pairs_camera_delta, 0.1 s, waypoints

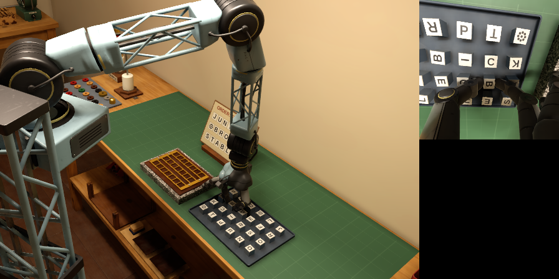R 84 230 1566, -9 81 59, -65 -49 58, 21, tips 0 -23 176, 30 121 159, 0 21 178, -30 121 159. Camera 1094, 5 -83 -56

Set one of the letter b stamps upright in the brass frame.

position x=+1 y=-9 z=-6 rotation rx=+0.0 ry=+0.8 rz=+0.4 grip=-15 thumb thumb_x=+0 thumb_y=+4 thumb_z=-1 index index_x=+0 index_y=-10 index_z=+8 middle middle_x=+0 middle_y=-5 middle_z=-1 ring ring_x=+0 ring_y=-10 ring_z=+8
